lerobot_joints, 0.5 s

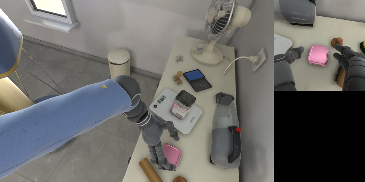R joints 114 76 -128 106 -61 -43 -118, 758 -747 58, 48 -52 -70, -66 -75 10, 97, tips 0 -61 177, 15 59 178, -15 59 178. Torso joints 604. Camera 559 -852 654, 21 56 -80, 95 -31 3
{"j1.pos": 113.9, "j2.pos": 76.0, "j3.pos": -128.0, "j4.pos": 106.2, "j5.pos": -60.7, "j6.pos": -42.7, "j7.pos": -117.8, "grip.pos": 64, "thumb_x.pos": 0.0, "thumb_y.pos": -60.6, "thumb_z.pos": 176.6, "index_x.pos": 15.2, "index_y.pos": 59.4, "index_z.pos": 178.4, "middle_x.pos": -15.2, "middle_y.pos": 59.3, "middle_z.pos": 178.4, "t1.pos": 603.8}

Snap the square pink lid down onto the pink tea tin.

{"j1.pos": 107.4, "j2.pos": 76.4, "j3.pos": -123.3, "j4.pos": 105.2, "j5.pos": -58.3, "j6.pos": -44.2, "j7.pos": -119.5, "grip.pos": 58, "thumb_x.pos": 0.0, "thumb_y.pos": -56.9, "thumb_z.pos": 176.7, "index_x.pos": 15.2, "index_y.pos": 56.0, "index_z.pos": 178.4, "middle_x.pos": -15.2, "middle_y.pos": 56.0, "middle_z.pos": 178.4, "t1.pos": 604.1}
